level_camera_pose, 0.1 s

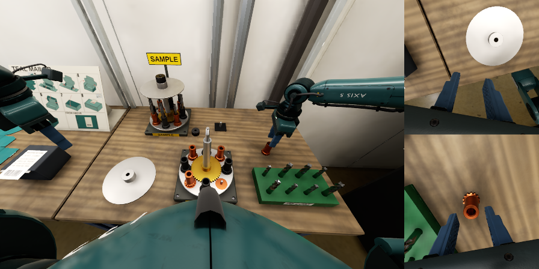R 279 401 357, 0 100 -1, 23 1 97, 40. L -359 256 225, 0 100 0, 85 0 -53, 36. Base. Camera 487, 0 72 69, 100 0 0
R570600339500600499523501597040 L410564306500600500585500447036 B500500500

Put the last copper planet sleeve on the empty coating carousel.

R570600339500600500523500597040
